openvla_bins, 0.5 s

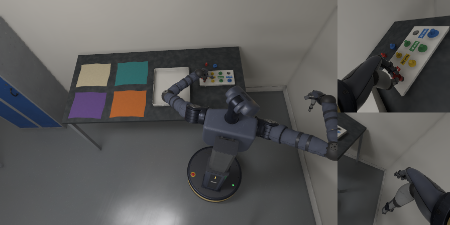R 926 -67 1518, 9 46 88, 27 -87 42, 96, tips 15 -12 123, 21 106 124, 4 106 125, -13 107 122, -28 104 102. L 310 -294 1996, 10 45 89, -42 83 -37, 5, tips 15 -35 124, 24 -55 125, 7 -56 125, -10 -43 56, -22 -41 51. Base. Camera 1734, -9 -46 -88

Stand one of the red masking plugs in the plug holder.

128 128 128 128 128 128 255 128 128 128 128 128 128 128 128 128 128 128 128 128 128 128 129 132 136 131 128 128 0 128 128 128 128 128 128 128 128 128 128 128 128 128 128 128 128 128 128
